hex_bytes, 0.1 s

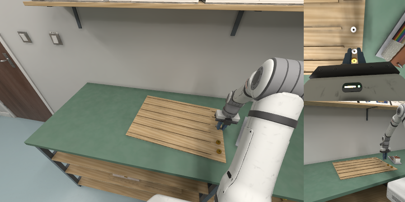R 412 630 491, 0 100 1, 97 0 -23, 17. Base. Camera 698, 0 65 76, 100 0 0

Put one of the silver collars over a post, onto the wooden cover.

8028F97447FD8068F9EDC800800800
